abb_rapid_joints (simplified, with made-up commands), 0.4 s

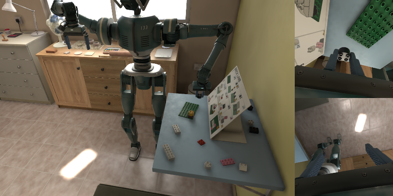R joints -3 117 33 126 -51 96 -134, 291 -297 447, 0 0 -100, 0 -100 0, 110. L joints 73 101 -119 123 -105 65 29, 149 430 73, -30 -3 -95, 8 -100 1, 30. Torso joints 490. Base. Camera 1309 333 862, -79 -18 -58, -20 98 -4
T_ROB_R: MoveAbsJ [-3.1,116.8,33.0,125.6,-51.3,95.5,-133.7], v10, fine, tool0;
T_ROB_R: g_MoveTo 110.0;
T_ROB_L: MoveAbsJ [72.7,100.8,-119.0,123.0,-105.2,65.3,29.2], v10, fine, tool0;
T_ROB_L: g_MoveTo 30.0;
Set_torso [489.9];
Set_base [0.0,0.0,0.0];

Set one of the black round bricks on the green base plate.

T_ROB_L: MoveAbsJ [70.8,86.5,-118.6,125.9,-111.7,67.9,33.5], v200, fine, tool0;
T_ROB_L: g_MoveTo 0.3;
